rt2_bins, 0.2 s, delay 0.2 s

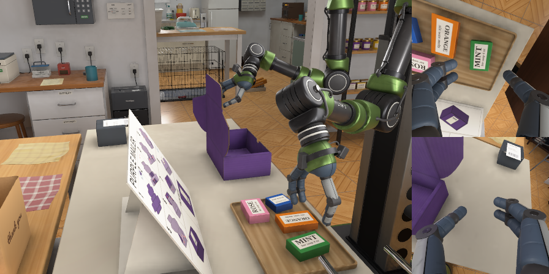R 508 -240 162, 79 8 -61, 31 -91 27, 44, tips 0 -32 146, 12 30 147, -12 30 147. L 507 497 118, 0 0 -100, -19 98 0, 75, tips 0 47 145, 12 -45 146, -12 -45 146. Base. Camera 876 1119 545, -20 -91 -36, -98 22 -1

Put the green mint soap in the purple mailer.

0 128 128 128 128 128 128 165 128 128 128 128 128 128 128 128 128 128 128 114 128 128 128 106 128 126 128 128 129 128 128 128 128 128 128 128
